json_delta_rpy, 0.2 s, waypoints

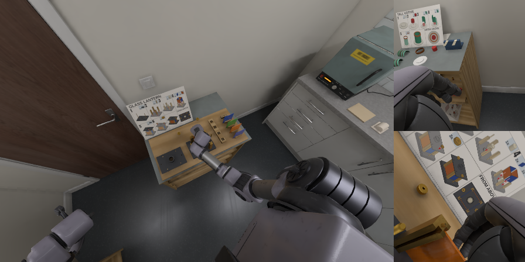R 485 -351 977, -4 -29 -95, 98 -20 2, 19, tips 15 29 124, 22 63 125, 5 63 125, -11 40 62, -27 38 56. L 479 360 1159, 34 0 -94, 19 -98 7, 96, tips 15 12 123, 26 -105 124, 5 -106 125, -16 -106 122, -40 -102 103. Base. Camera 204 -47 1822, 32 -34 -88, -73 -69 0

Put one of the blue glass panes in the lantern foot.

{"right": {"position": {"x": 0.1, "y": -0.1, "z": 0.2}, "thumb": {"thumb_x": 0.1, "thumb_y": 0.2, "thumb_z": 0.5}, "index": {"index_x": -0.2, "index_y": 0.4, "index_z": 0.4}, "middle": {"middle_x": 0.0, "middle_y": 0.7, "middle_z": 0.0}, "ring": {"ring_x": -0.1, "ring_y": 0.5, "ring_z": 2.7}, "little": {"little_x": -0.1, "little_y": 0.2, "little_z": 2.8}}, "base": {"forward": 0.1, "left": 0.0, "turn_left": 0.0}}
